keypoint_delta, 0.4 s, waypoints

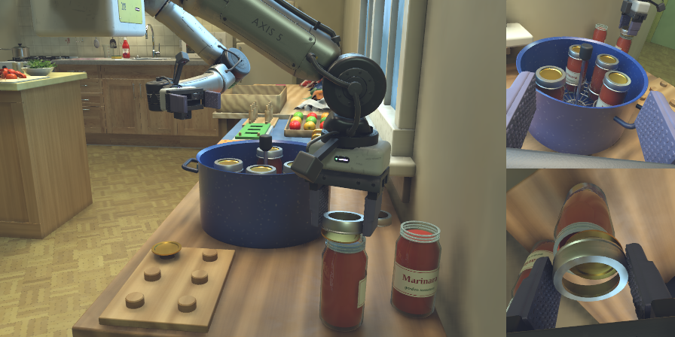R 119 229 554, 0 100 1, -89 0 46, 57. L -125 148 1066, 67 0 -74, -74 0 -67, 86. Base. Camera 378, 0 28 96, 100 0 0

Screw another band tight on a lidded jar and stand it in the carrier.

R502494500490500563504499436 L500500500 B500500500
